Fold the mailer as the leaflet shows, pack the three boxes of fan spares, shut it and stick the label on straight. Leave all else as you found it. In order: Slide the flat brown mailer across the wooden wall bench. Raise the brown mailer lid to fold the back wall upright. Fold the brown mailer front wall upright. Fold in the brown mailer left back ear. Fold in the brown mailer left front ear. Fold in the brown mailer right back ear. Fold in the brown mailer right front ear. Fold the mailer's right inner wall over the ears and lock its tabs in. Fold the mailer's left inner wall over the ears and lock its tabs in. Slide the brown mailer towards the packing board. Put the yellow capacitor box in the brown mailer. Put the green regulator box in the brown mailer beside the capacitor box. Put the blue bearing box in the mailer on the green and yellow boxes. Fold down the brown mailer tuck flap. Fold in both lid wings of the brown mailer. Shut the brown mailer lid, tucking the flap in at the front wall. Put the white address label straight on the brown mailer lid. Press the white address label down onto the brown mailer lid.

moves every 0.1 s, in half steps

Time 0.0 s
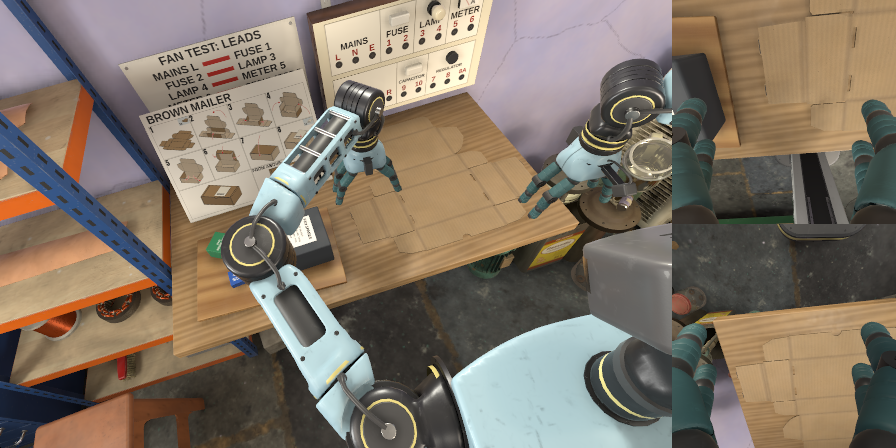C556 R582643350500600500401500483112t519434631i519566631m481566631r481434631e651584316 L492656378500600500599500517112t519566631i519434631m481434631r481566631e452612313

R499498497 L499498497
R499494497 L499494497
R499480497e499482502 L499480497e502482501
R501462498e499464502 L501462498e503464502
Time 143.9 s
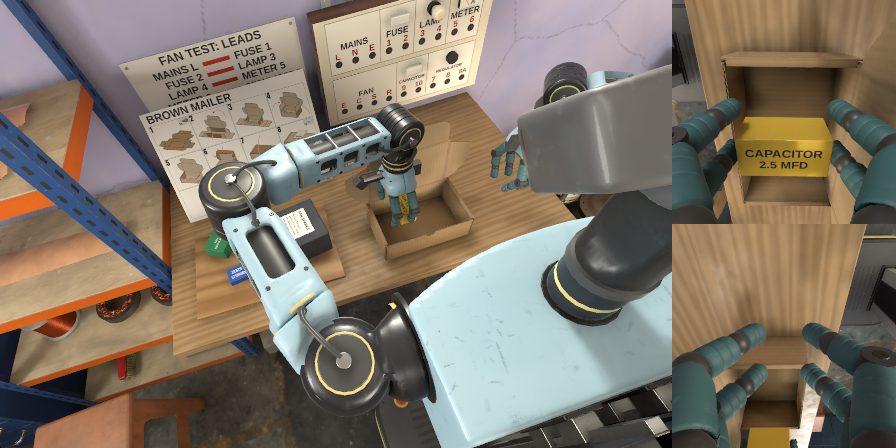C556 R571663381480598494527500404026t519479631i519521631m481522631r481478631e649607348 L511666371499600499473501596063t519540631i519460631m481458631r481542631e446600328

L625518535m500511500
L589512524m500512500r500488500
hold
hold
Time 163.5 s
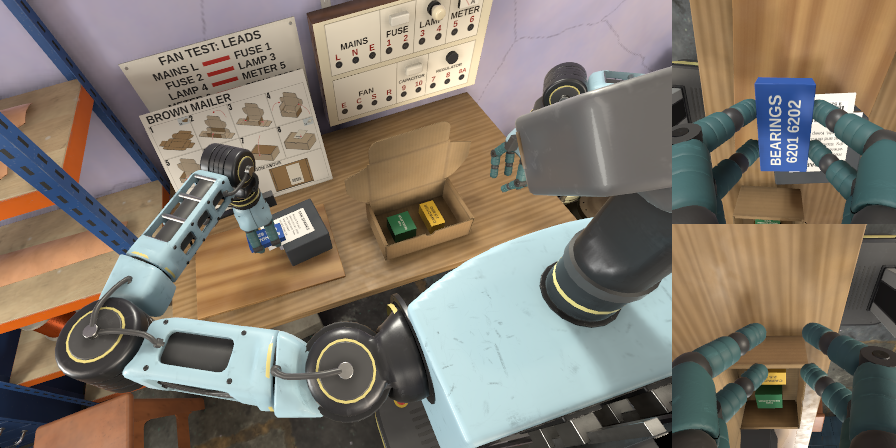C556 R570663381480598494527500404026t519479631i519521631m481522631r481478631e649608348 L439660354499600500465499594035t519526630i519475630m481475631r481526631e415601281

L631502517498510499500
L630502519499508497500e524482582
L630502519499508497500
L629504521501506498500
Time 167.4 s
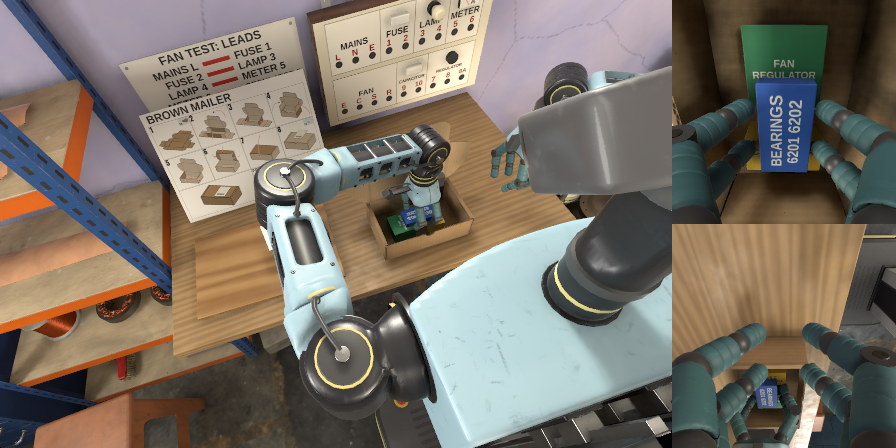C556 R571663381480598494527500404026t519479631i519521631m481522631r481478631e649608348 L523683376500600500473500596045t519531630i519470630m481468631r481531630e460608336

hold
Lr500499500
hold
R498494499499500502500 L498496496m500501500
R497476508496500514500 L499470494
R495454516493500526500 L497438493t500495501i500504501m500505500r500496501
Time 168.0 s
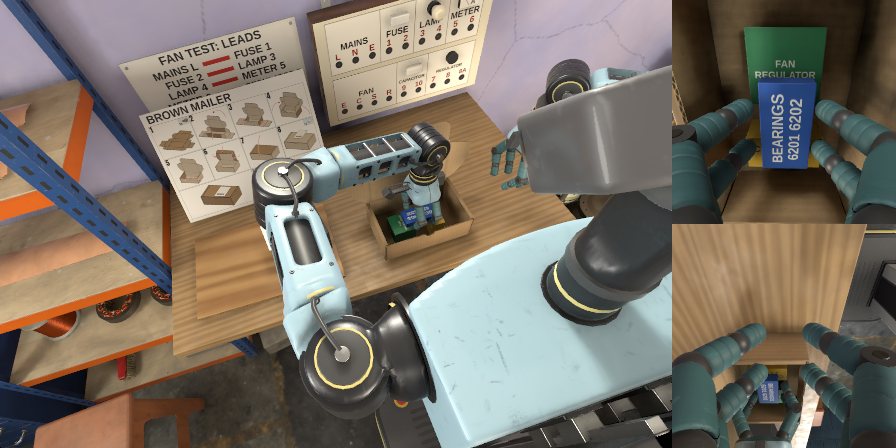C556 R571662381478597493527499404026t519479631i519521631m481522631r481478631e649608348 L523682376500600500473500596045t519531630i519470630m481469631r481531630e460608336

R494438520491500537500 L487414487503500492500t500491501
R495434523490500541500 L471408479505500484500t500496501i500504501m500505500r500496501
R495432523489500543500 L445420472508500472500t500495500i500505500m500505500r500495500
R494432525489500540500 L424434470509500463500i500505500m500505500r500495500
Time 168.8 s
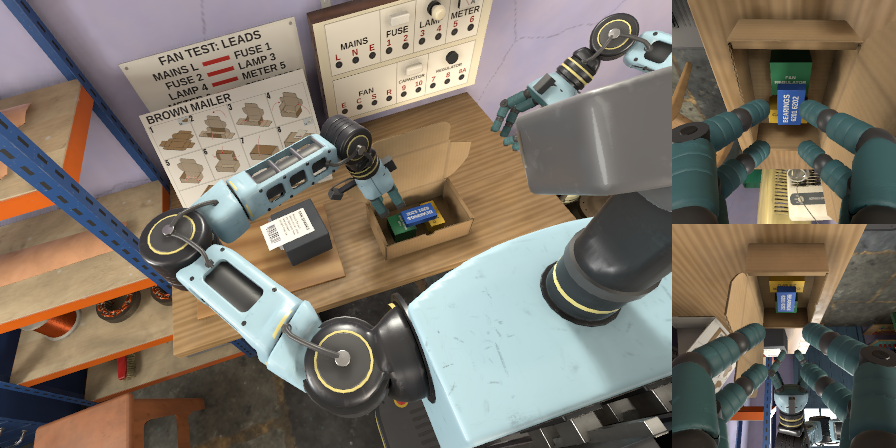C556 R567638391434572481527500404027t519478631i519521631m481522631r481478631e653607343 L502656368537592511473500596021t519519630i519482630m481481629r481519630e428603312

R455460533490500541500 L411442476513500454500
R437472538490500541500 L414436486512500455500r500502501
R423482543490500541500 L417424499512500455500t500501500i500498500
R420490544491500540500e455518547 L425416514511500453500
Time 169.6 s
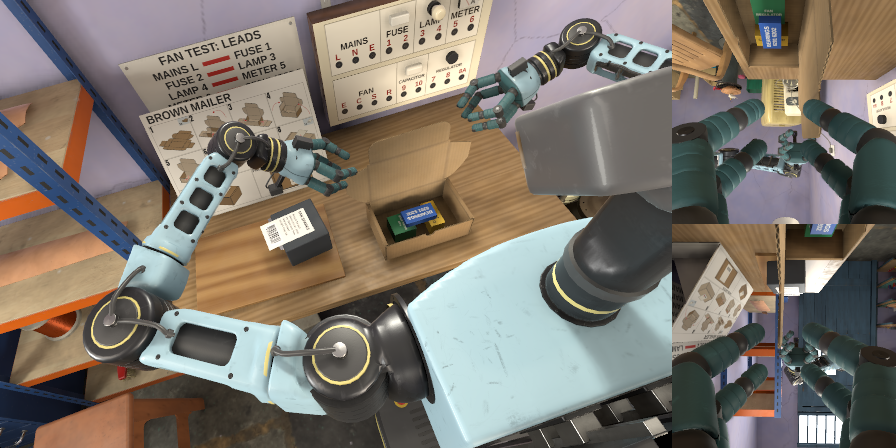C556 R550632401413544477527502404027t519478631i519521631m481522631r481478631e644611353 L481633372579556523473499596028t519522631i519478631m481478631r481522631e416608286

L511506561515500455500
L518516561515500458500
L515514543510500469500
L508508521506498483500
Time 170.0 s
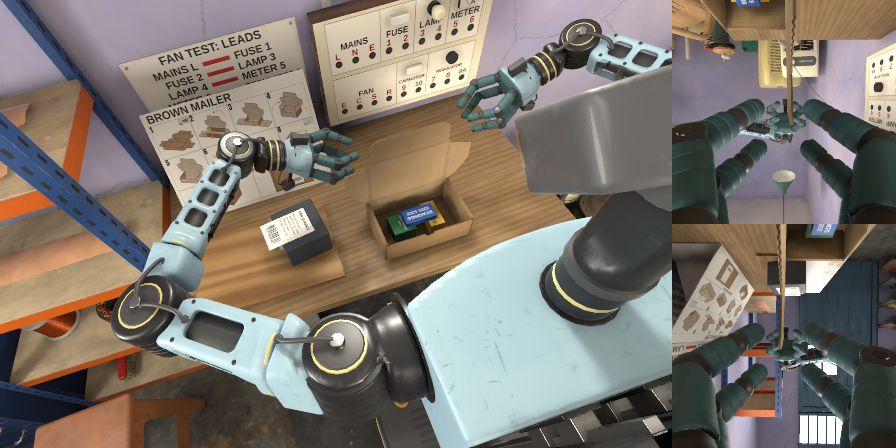C556 R550633401413544477527502404027t519478631i519521631m481522631r481478631e644611353 L484634382590536525474499596028t519522631i519478631m481478631r481522631e418614292

hold
hold
hold
hold
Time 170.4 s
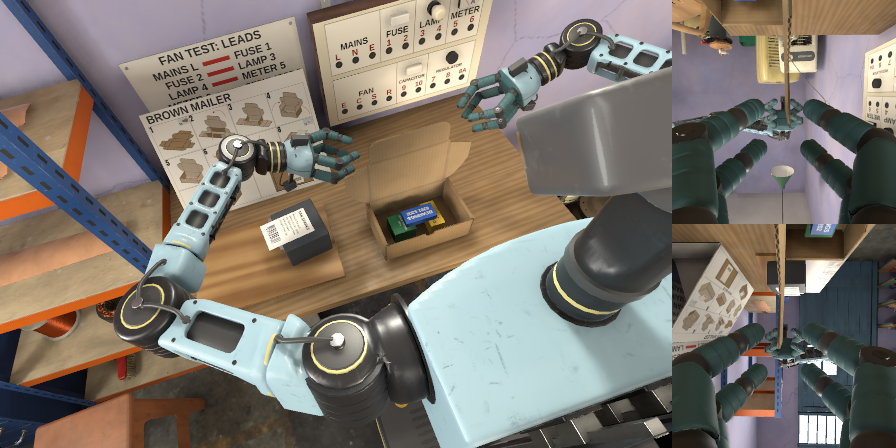C556 R550632401413544477527502404027t519478631i519522631m481522631r481478631e645611353 L484634382590534526473498596028t519522631i519478631m481478631r481522631e419615293

hold
L501498498
L504498498
hold
hold
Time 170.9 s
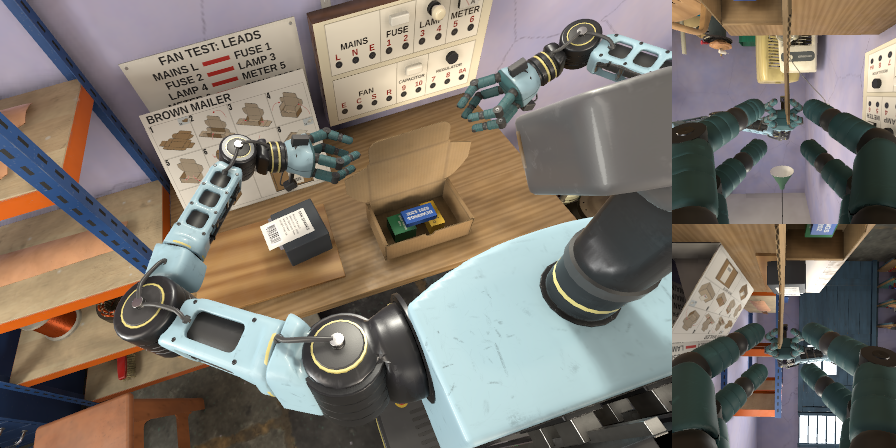C556 R550632401413544477527502404027t519478631i519522631m481522631r481478631e645611353 L484634382590534526473498596028t519522631i519478631m481478631r481522631e419615293

hold
R468514494498500499500t500505500i500496500m500495500r500504500 L532512513497500501500t500495500i500505500m500505500r500495500
R437530491494500498500t500508497i500487496m500488496r500512496 L562522525496502500500
R421540485t500504500i500496500m500496500r500504500 L578530531t500496500
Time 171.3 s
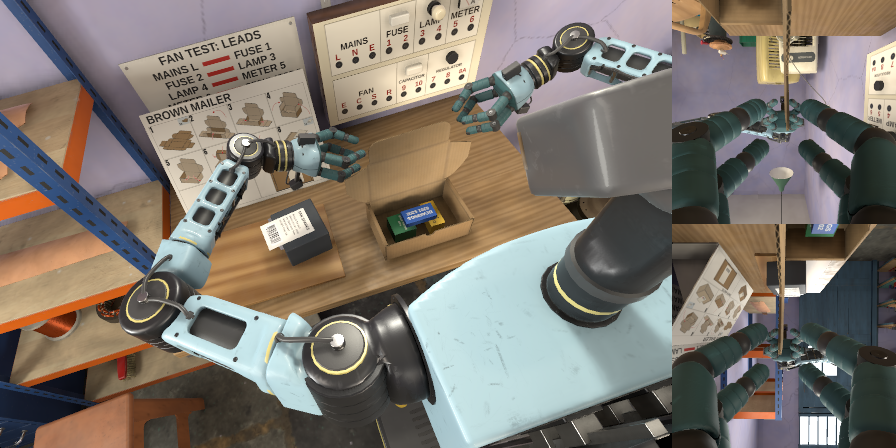C556 R545635400413544476527501404020t519482631i519518631m481518631r481482631e642612355 L489636384590534525473499596022t519518631i519481631m481481631r481519631e420616296

R429536485t500510496i500483494m500484494r500516494 L574528526t500493497i500511496m500512496r500489496
R452522486t500497501i500502501m500502501r500498501 L552518512t500499500i500501500m500501500r500499500
Rt500508497i500487495m500487495r500513495 L528506501500498500500t500501500
Rt500495502i500508503m500508503r500493503
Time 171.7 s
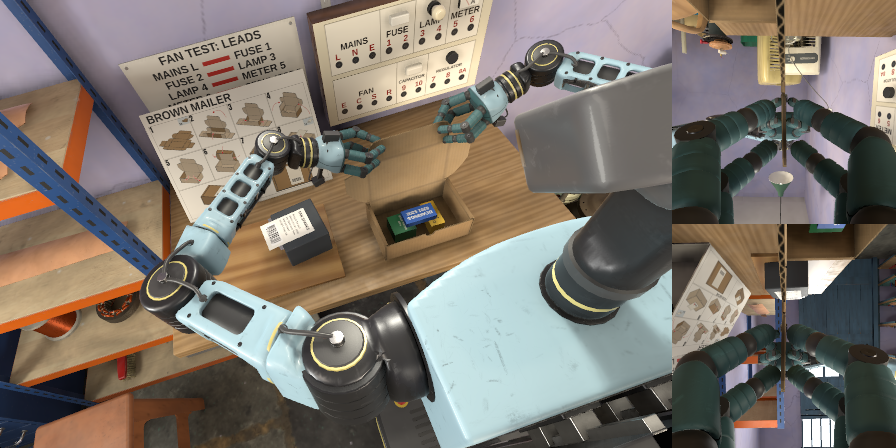C556 R536639398413544475527499404008t519486629i519510629m481510628r481489628e638614358 L499640388591534525474500596014t519515630i519485630m481486630r481514630e423618302

Rt500501502i500501503m500501503r500499503 Lt500497501i500503501m500503501r500497501
Ri500507503m500507503r500493503
Rt500502501 L498500499m500505500
Rt500504500 Lt500495500i500505500m500506500r500495500
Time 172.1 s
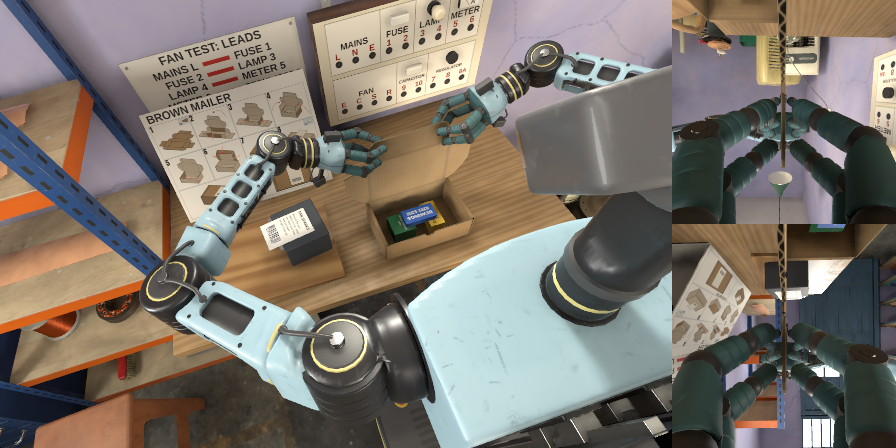C556 R535640398413544476527499404011t519487631i519514631m481514631r481486631e638614358 L499640388590534525473501596009t519513631i519487631m481488631r481512631e423618302

Rt500505500i500501500 Lt500494500i500505500m500506500r500495500
Rt500505500 Li500505500m500505500r500495500
Rt500505500 Lt500494500i500505500m500505500r500495500
Rt500503500 Lt500499500i500501500m500502500r500499500
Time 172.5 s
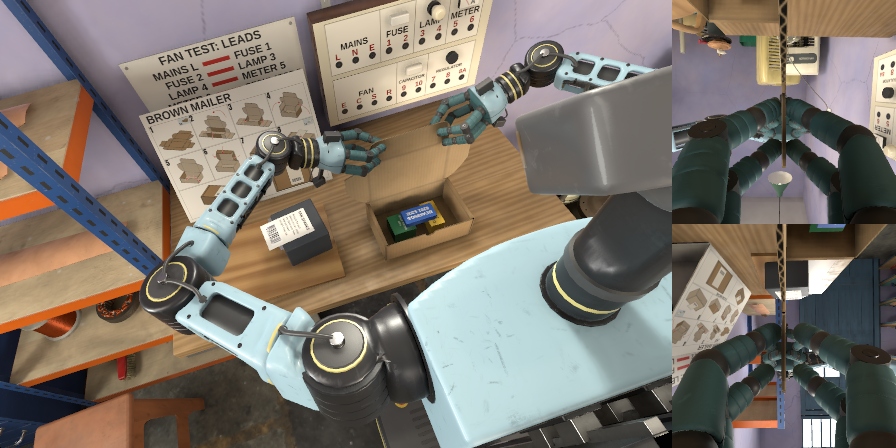C556 R535639398413544476527499404007t519491631i519515631m481515631r481484631e638614358 L499640388590534525473501596001t519508632i519491631m481492632r481509631e423618302

Rt500507496i500487495m500488496r500512495 Lt500487493i500519490m500520489r500482490
Rt500517490i500471485m500472486r500529485 Lt500477484i500535475m500536473r500466475
Rt500526481i500460470m500461471r500540471 Lt500469477i500543461m500544459r500458461
Rt500527480i500462468m500464471r500535472 Lt500471478i500542462r500459462
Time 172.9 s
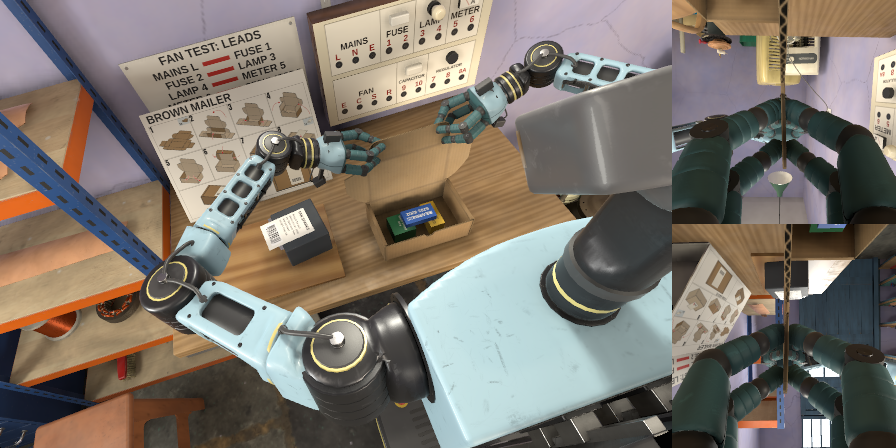C556 R535640398413544476527499404000t519496629i519508629m481507628r481495627e638614358 L499640388591534525473501596000t519505630i519493630m481494631r481506630e423618302

R502498497503500499500r500533473 L500498496503500499500t500472479m500542461r500459463
R505500489517500504500i500463469 L502500489516500505500
R507500481531500508500 L503502481530500509500t500472480
R509502475540500511500 L505502474540500511500e485500467
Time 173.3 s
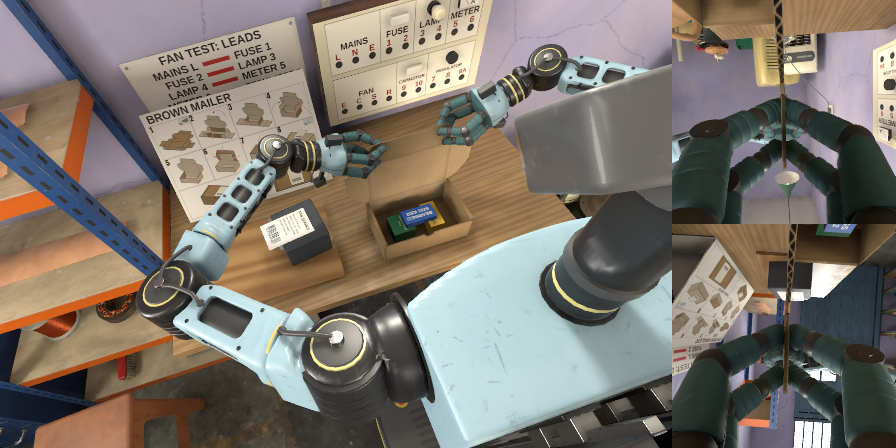C556 R535640397413544479527507404000t519496629i519508629m481507628r481495627e640614356 L499640387590534527473493596000t519505630i519493630m481494631r481506630e422619300

R509504475545500512500 L506504473545500512500
R509504475546500513500 L505504474546500513500
R509506475546500513500 L506506475546500513500
R508508477546500513500 L505508477546500513500
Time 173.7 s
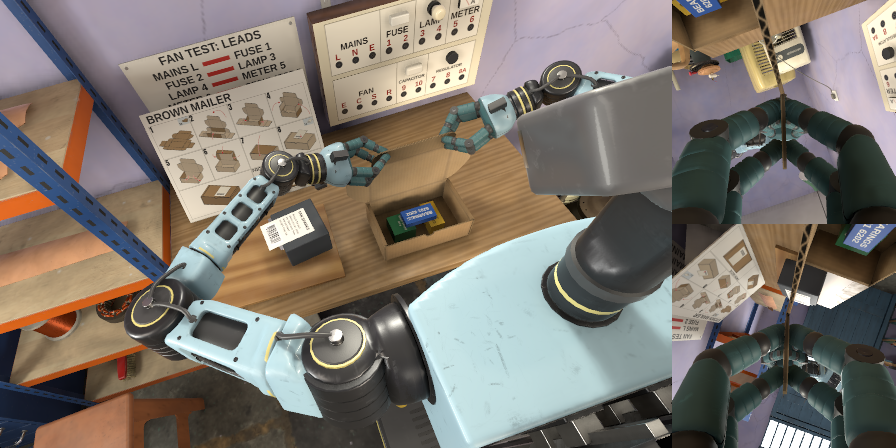C556 R537640392409540492525538411000t519496629i519508629m481507628r481495627e646614350 L500640382587531538475462589000t519505630i519493630m481494631r481506630e420619293

R508510477547500511500 L505510477546500513500
R508512479547500511500 L505512477546500513500
R508514479546500513500 L505512477548500514500
R507516481546500513500 L504514479546500513500
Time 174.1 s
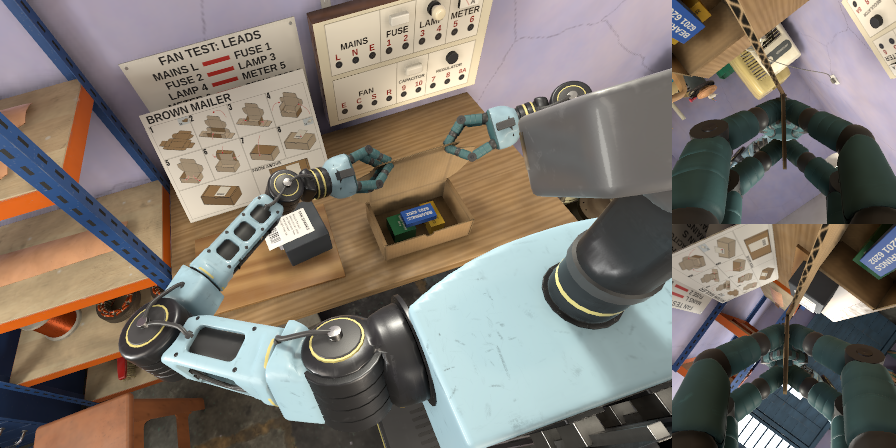C556 R538641389406534502521563425000t519496629i519508629m481507628r481495627e651615344 L501642379585526546479437575000t519505630i519493630m481494631r481506630e418622287

R507516481546500513500 L504516479546500513500
R506518483546500510500 L505516482545500515500
R507518485545500512500 L504518483545498515500
R505520492545500512500 L502518489546498513500
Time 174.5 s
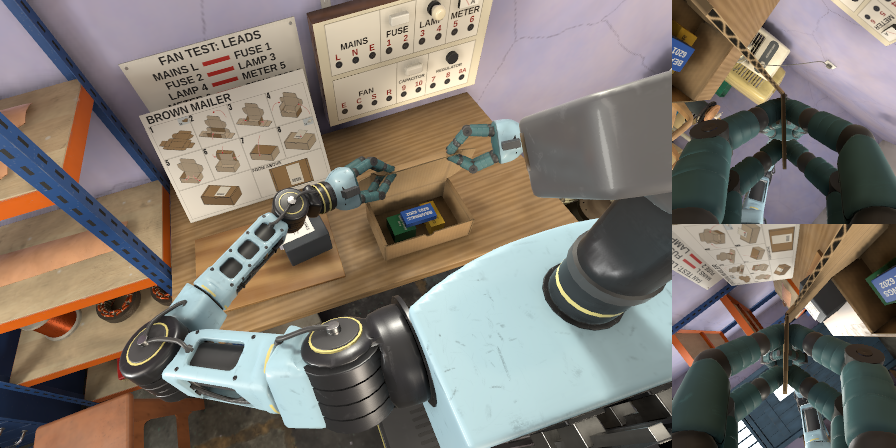C556 R539643385404525510515582445000t519496629i519508629m481507628r481495627e655617339 L502643375583519552485418555000t519505630i519493630m481494631r481506630e418625282

R502520497546500513500 L502520494546500513500
R502520501546502513500t500525482m500466472 L499520497546500513500
R501522503545502512500 L498520499545500512500
R501522503545502512500 L498522499545498512500
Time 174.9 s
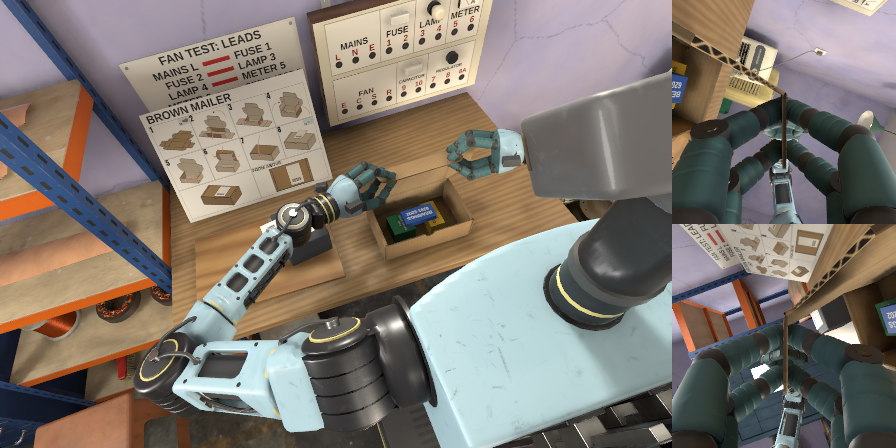C556 R539645385402514516509595471000t519495629i519507628m481507628r481495627e655621336 L502646375582510556492405529000t519506630i519494630m481494631r481506630e420632278

R501522503545500512500 L497522501545498512500
R502522504545500512500e493552481 L499522502545498512500
R502522504544502514500e490554479 L499522502545498512500
R502522504544502514500i500465471 L499522502545500512500
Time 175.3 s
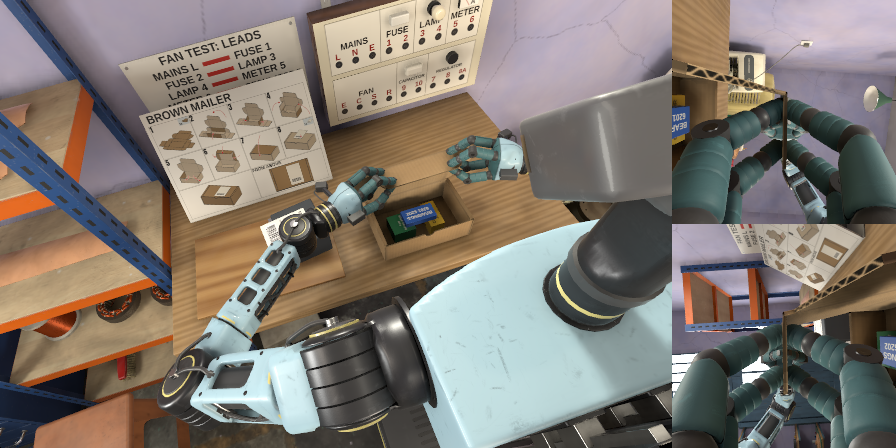C556 R539647385402503517502600495000t518495629i519507628m481507628r481495627e654630333 L502648375582502558498400505000t518506630i519494630m481494631r481506630e424642275

R501522503544502514500 L497522501544498514500i500539464
R501524503545500512500 L498522499544498514500e534548484
R501524503545500512500 L498524499545498512500e536548488
R502522504545500512500 L497524501545500512500e540548490
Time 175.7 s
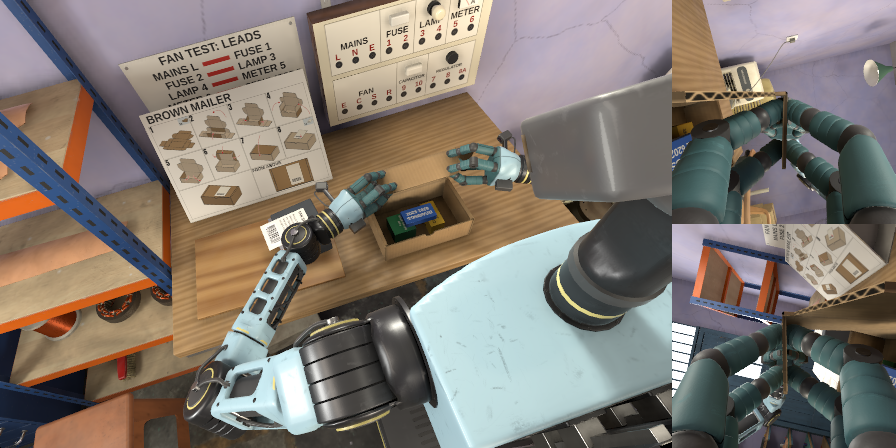C556 R539650384402489516493596526000t519494629i519507628m481507628r481495627e651640329 L503650374582491557507404474000t519506630i519495630m481494631r481506630e430650272

R501522506542502513500 L499522502543500511500
R501518506528502508500 L499518502528500508500
hold
L497510501
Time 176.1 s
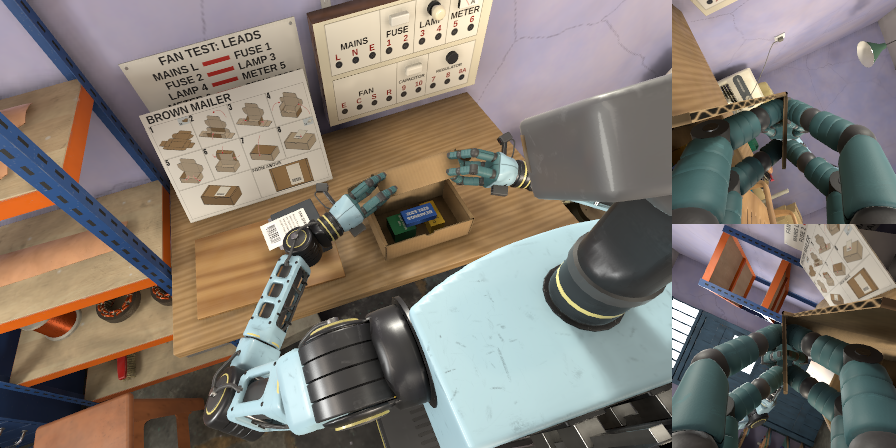C556 R539651384403482514489590541000t519494629i519507628m481507628r481495627e648647326 L503652374582485555511410459000t519506630i519495630m481494631r481506630e435656271

R501508503500500500500
hold
hold
hold
R501502506483500496500 L498502503484500495500
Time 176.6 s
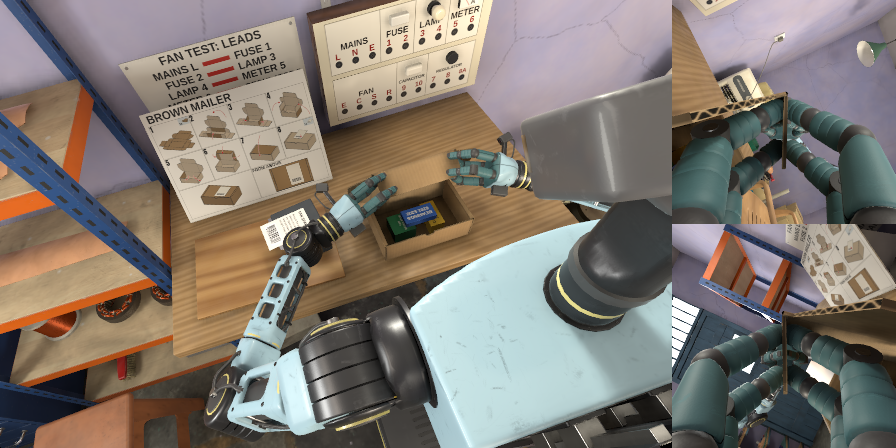C556 R539652384403481514488590542000t519494629i519507628m481507628r481495627e647647326 L503652374582485555511410458000t519507630i519495630m481494631r481506630e436656271

R500496507469500492500 L497498505469500492500
R499492509458502487500t500527481i500465472 L496494507460500489500
R499490509455502488500 L496492507455500488500
R499488509455500488500 L496490507455500488500
